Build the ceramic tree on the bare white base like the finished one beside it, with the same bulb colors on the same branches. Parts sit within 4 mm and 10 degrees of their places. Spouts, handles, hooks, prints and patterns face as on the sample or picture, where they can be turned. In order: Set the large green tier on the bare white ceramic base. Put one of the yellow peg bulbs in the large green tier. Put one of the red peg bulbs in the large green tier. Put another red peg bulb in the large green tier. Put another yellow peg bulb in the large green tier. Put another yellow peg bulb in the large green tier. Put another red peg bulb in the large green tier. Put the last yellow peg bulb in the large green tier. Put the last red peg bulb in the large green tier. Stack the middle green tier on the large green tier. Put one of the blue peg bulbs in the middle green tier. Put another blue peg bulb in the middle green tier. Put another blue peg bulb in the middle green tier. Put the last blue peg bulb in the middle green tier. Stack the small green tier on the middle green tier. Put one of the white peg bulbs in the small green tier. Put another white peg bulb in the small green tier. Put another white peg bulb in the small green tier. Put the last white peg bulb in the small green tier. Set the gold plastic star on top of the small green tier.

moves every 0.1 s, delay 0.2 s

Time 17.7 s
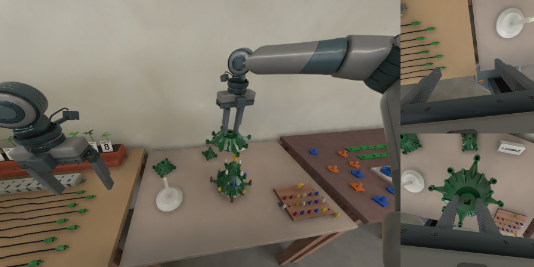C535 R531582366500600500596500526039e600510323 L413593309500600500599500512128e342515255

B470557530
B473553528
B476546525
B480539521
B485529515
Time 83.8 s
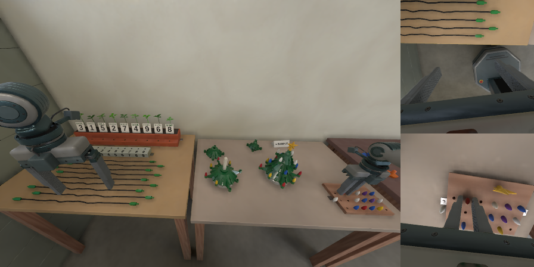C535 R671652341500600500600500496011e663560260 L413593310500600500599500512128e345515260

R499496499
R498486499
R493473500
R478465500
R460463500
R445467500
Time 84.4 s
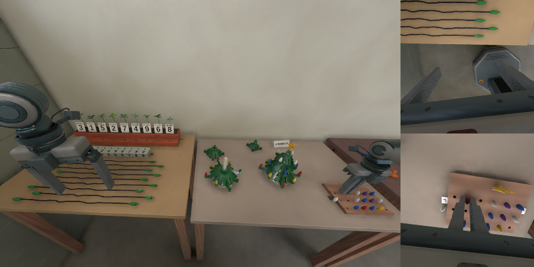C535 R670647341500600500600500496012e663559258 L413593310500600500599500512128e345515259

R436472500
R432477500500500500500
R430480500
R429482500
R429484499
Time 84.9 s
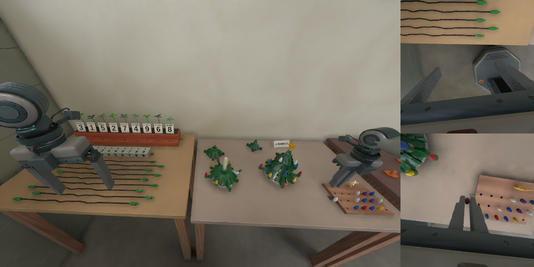C535 R646635341501600500600499496012e663558259 L413593310500600500599500512128e346515260

R428486499
R428489499
R427491500e488491540 Le500501501
R428494500e486489543
R428495500
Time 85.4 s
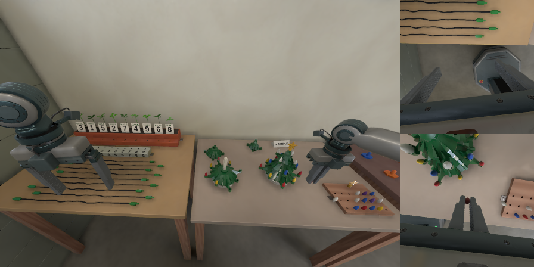C535 R616629342501600500600499496012e660556271 L413593310500600500599500512128e346515260

R428498500
R427500500
R428502500
R428505500e464494558
R428507499e460495558
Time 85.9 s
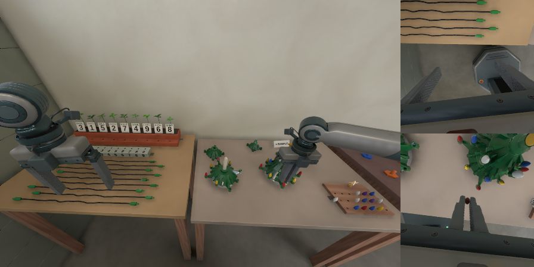C535 R586628342501600500600499496012e651553293 L413593310500600500599500512128e346516260

R429509499e456496557
R429510499e453500555
R429512499e447503554
R431511500e445505550
R441510500e450505541
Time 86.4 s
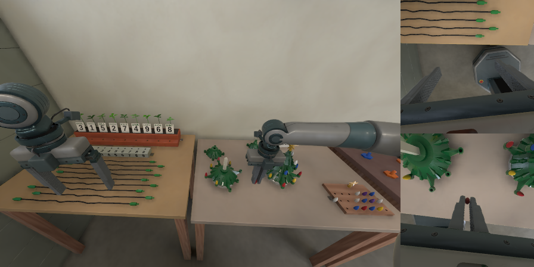C535 R556633342501600500600499496012e632552317 L413593310500600500599500512128e346516259

R455507499
R474504499
R488501499
hold
hold
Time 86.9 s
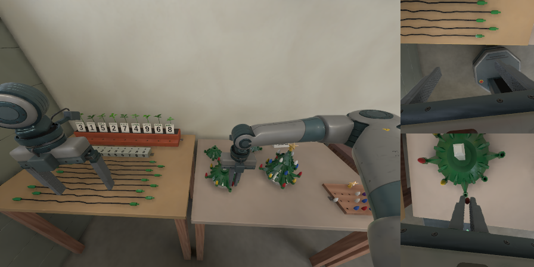C535 R535636342501600500600499496012e617553329 L413593310500600500599500512128e346516259

hold
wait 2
R501500499
R502500499
R503500499
hold
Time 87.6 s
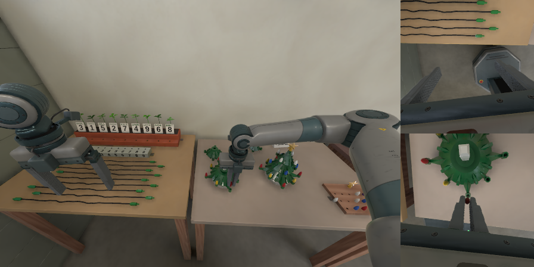C535 R535636342500600500600500496012e617553329 L413593310500600500599500512128e346516259

hold
hold
hold
R500503499500500503500
R500507498500500505500
R501509498
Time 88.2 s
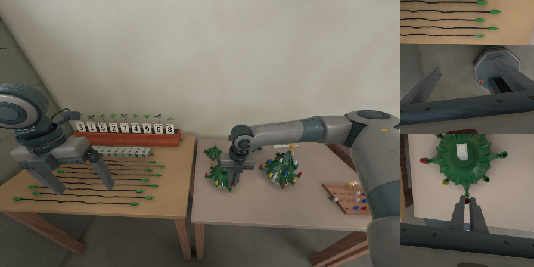C535 R535637342500600500600500496012e618554329 L413593310500600500599500512128e346516259

R501509499
R500511500
R500514499
R500514499
R501511499
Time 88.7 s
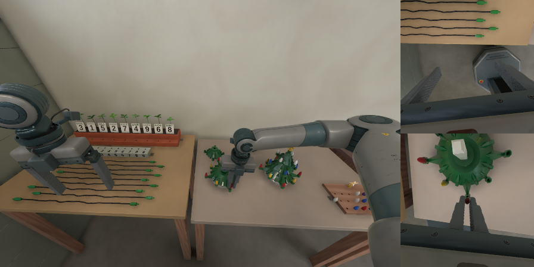C535 R535642342496600500600504496012e620557328 L413593310500600500599500512128e346516259

R500507499
hold
R500501499
hold
hold
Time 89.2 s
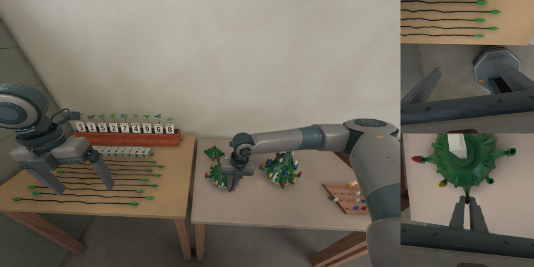C535 R535645342496600500600504496012e620559328 L413593310500600500599500512128e346516259

R501499499500500501510
hold
hold
hold
R500492500
R500480500
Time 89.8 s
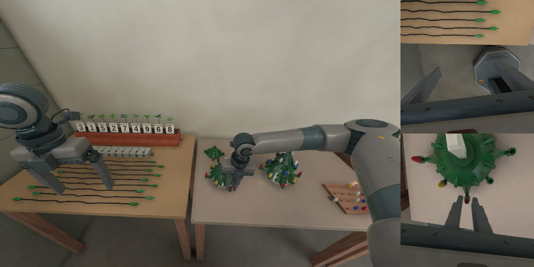C535 R535645342495600500600505496022e620559327 L413593310500600500599500512128e346516259

R508470499
R522466496e518480485
R540470494500500499500e533481473
R554476492
R563483491
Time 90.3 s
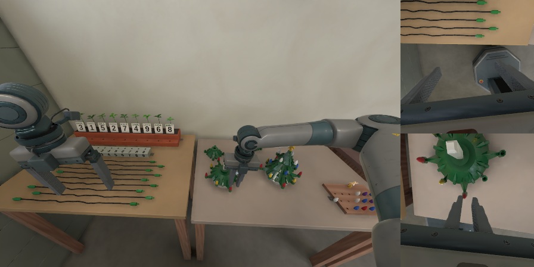C535 R541634342495600500600505496022e626552323 L414593310500600500599500512128e346516259

R567489490
R568492491500500499500
R569494491
R569495491e537503442
R569497490
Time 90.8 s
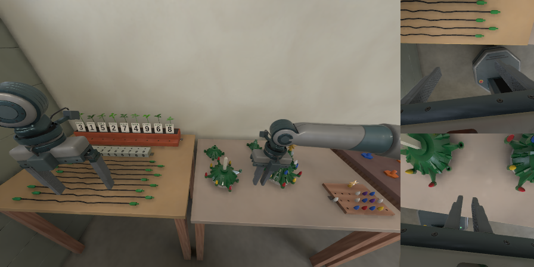C535 R569629338496600500600504496022e647552300 L413593310500600500599500512128e346516259

R568498490
R568499490500500498500
R568499491
R569499491
R568499491
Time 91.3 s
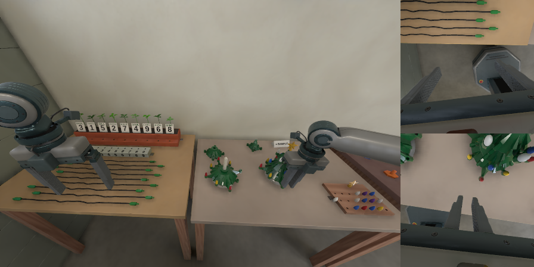C535 R598628334497600500600503496022e659555274 L413593310500600500599500512128e345516259

R568500490
R568500490500500498500
R568500491
R568501491e503506467
R568502490e502507470
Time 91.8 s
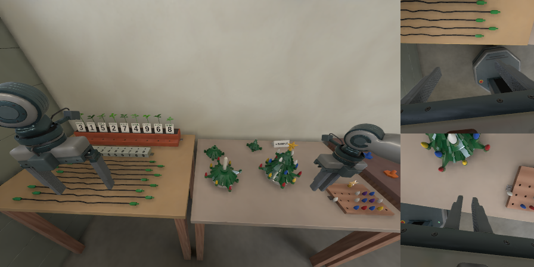C535 R627628331497600500600503496022e664558254 L413593310500600500599500512128e345516260

R568502490500501498500e502507474
R568503491e501505479
R568505491e500505485
R567506491e500504489
R567509491e500502491
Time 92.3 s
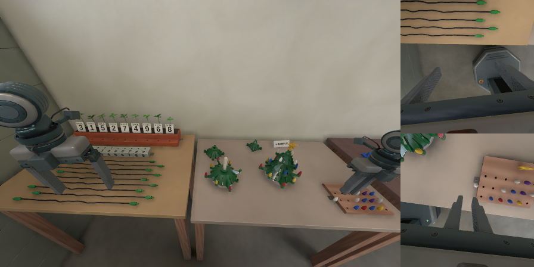C535 R656630327498600500600502496022e665561243 L413593310500600500599500512128e345516260

R566511490501500498500
R565516491
R563520492
R555529493
R542537495
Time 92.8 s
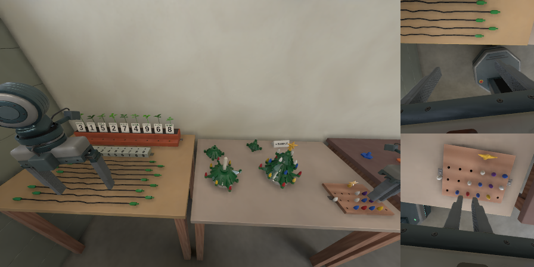C535 R684636324498600500600502496022e665561241 L413593310500600500599500512128e345516260

R526540496
R513535498500500498500
R504524499
hold
hold
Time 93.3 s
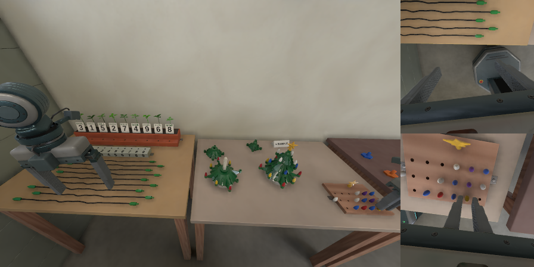C535 R696651322500600500600500496022e664561246 L413593310500600500599500512128e345516260

hold
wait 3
R498498500
R497498500
hold
hold
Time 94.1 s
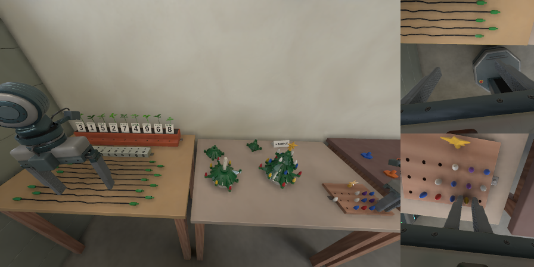C535 R696652322500600500600500496022e664561247 L413593310500600500599500512128e345516260

hold
R499499499500500500489
hold
hold
hold
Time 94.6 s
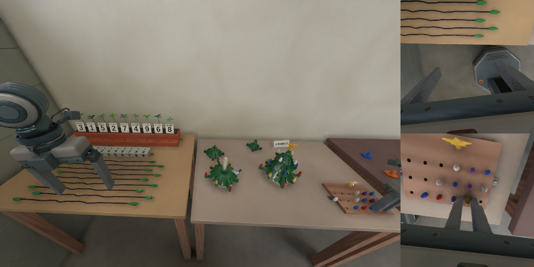C535 R695652322500600500600500496011e664561247 L413593310500600500599500512128e345516260

R499496499
R499485499
R496471500
R485459501500498500500e500502488
R470454502500497500500e500504485
R454459504500494500500
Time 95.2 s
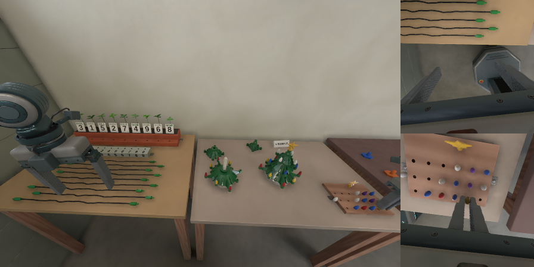C535 R694645322500600500600500496012e664560244 L413593310500600500599500512128e345516260

R443468505500493500500
R436480506500491500500
R432487506500489501500
R430493506500488501500
R430496506499487501500
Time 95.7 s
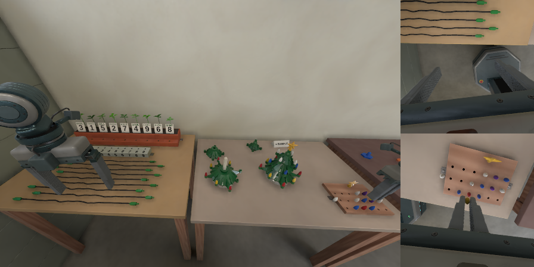C535 R671633325501600500600499507012e665561240 L413593310500600500599500512128e345516260

R429499506499486501500
R429501507499485501500
R429502507500485501500
R430502507500485501500
R430502508500484501500
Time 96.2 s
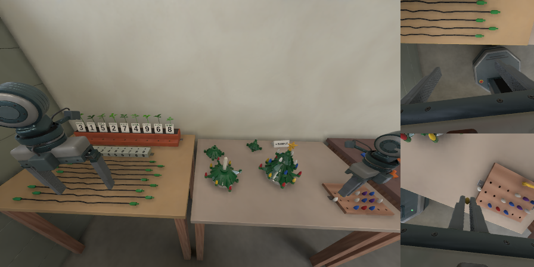C535 R642632328501600500596499527012e665559247 L413593310500600500599500512128e345516260

R430502509500484501500
R430502509500484501500
R430502509500484501500
R430502510500484501500e486493555 Le500501501
R431501512500484501500e481491560
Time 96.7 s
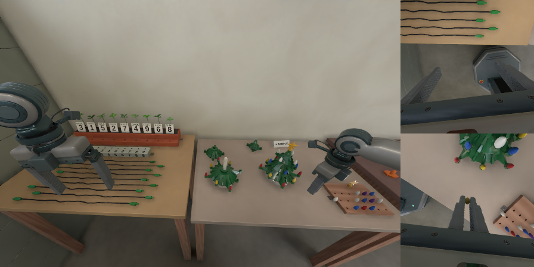C535 R613633332501600500587499549012e662558264 L413593310500600500599500512128e346516260

R432501513500484501500e477488562
R432501514500485501500e471491565
R432502515500486501500
R433502518500487501500
R434502521500487501500
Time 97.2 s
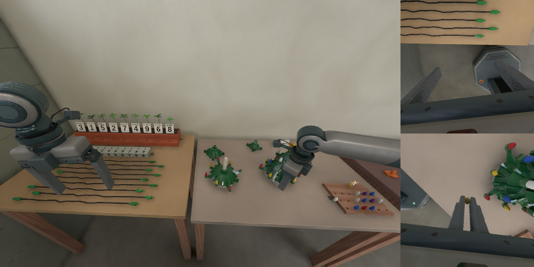C535 R584634338501600500574499567012e652554291 L413593310500600500599500512128e346516260

R435501524500488501500
R437501527500489501500
R441501529500490501500e450497552
R451501527500492501500e456497542
R462501521501495500500
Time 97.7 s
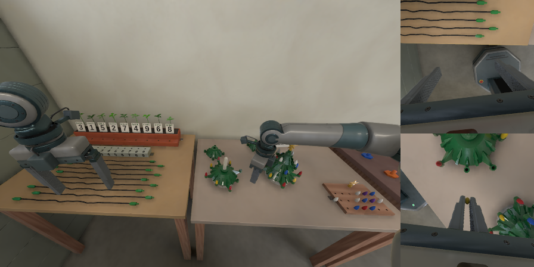C535 R557635349500600499561500579012e633553316 L413593310500600500599500512128e346516259

R478500512
R490500505
hold
hold
hold
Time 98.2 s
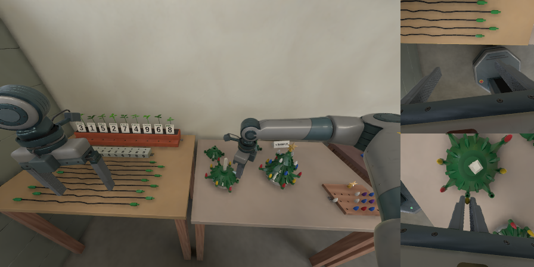C535 R547637355501600500558500582012e624553324 L413594310500600500599500512128e346516259

hold
hold
hold
R502500499
hold
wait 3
